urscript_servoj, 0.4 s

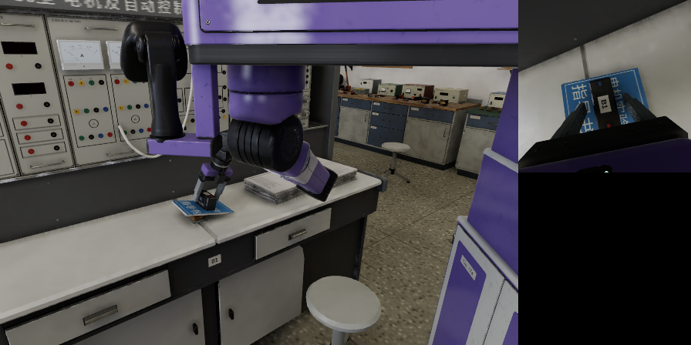R joints 118 57 -81 110 62 -84 -149, 602 -445 66, 40 -8 -91, -67 -70 -24, 80. Torso joints 397. Camera 222 626 582, 15 -93 -35, -99 -16 0
servoj([2.0609, 0.9878, -1.4073, 1.9173, 1.0860, -1.4696, -2.6071])
rq_move(70)
set_torso([0.397])

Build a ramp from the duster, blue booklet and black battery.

servoj([2.0835, 1.0872, -1.3278, 2.0556, 1.1649, -1.6029, -2.5126])
